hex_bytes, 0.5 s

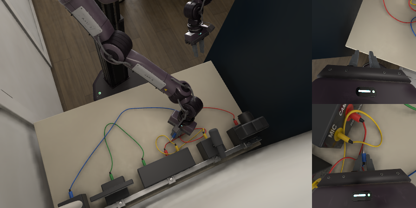R 160 958 240, -18 94 -29, -85 0 53, 13. L 279 870 633, 32 86 -39, -78 0 -63, 30. Base. Camera 975, 7 92 37, 100 -8 0

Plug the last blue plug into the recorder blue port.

77BA3B60083680976EFEE7FC8027FA800800800BA1800800800
